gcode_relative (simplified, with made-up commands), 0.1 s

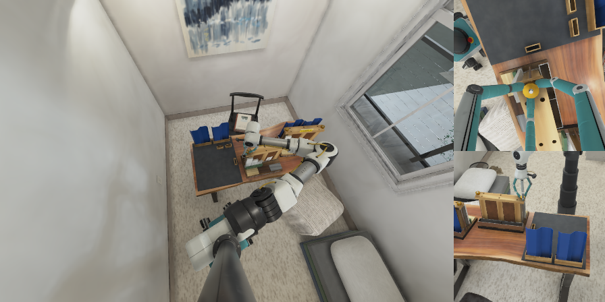R 383 -423 1006, 0 -1 -100, 44 -90 0, 22, tips 0 -16 197, 19 8 199, -12 10 198. Base. Camera 27 -47 2014, 39 -22 -89, -50 -86 -1

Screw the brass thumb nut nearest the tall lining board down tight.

G91 G1 X0.0 Y0.0 Z0.0 A0.0 B0.0 C0.0 S6.6
M100 (index) -0.7 0.9 0.0
M100 (middle) -1.1 -1.5 -0.8
